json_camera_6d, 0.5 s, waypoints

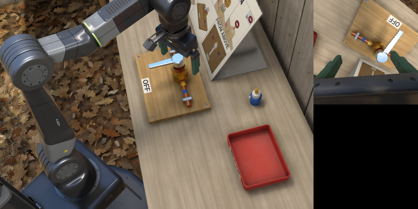R 66 -128 1143, 14 52 84, -72 -53 45, 110. Base. Camera 1090, -14 -52 -84
{"arm": {"position": [0.066, -0.128, 1.143], "rotation": [-0.679, 0.668, -0.303, -0.721, -0.529, 0.449], "gripper": 0.110}, "base": [0.000, 0.000, 0.000]}

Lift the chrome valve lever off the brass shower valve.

{"arm": {"position": [0.054, -0.160, 1.188], "rotation": [-0.941, 0.334, -0.055, -0.309, -0.783, 0.540], "gripper": 0.070}, "base": [0.000, 0.000, 0.000]}
